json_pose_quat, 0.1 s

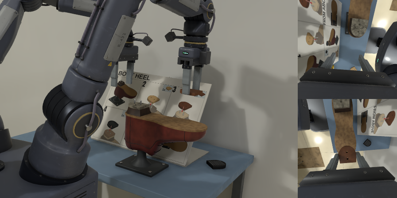R 404 -345 282, 0 0 -100, 100 -3 0, 55. L 439 -75 262, 0 0 -100, -100 2 0, 74. Base. Camera -563 -766 470, 85 49 -21, 51 -86 6
{"right": {"position": [0.404, -0.345, 0.282], "rotation": [0.001, 0.717, 0.697, 0.001], "gripper": 0.055}, "left": {"position": [0.439, -0.075, 0.262], "rotation": [0.001, -0.699, 0.716, 0.002], "gripper": 0.074}, "base": [0.000, 0.000, 0.000]}

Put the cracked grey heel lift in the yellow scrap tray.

{"right": {"gripper": 0.041}, "left": {"position": [0.420, -0.131, 0.259], "rotation": [0.000, -0.698, 0.716, 0.001]}}
